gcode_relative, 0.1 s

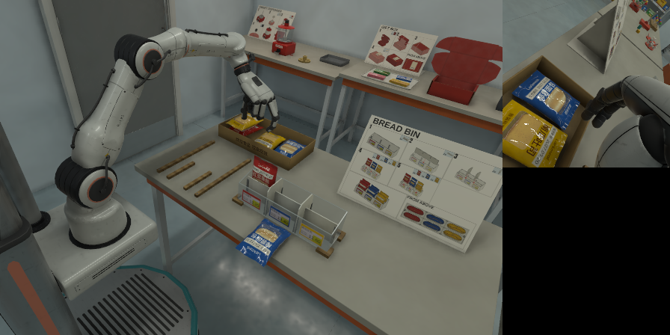R 714 -84 142, -2 4 -100, 5 -100 -4, 104, tips 21 4 177, 34 128 178, 9 129 178, -14 57 94, -30 56 84. Base. Camera -212 -718 723, 67 46 -59, 61 -79 7

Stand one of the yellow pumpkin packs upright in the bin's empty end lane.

G91 G1 X1.8 Y2.3 Z-4.4 A-0.3 B0.2 C-1.4 S103.4
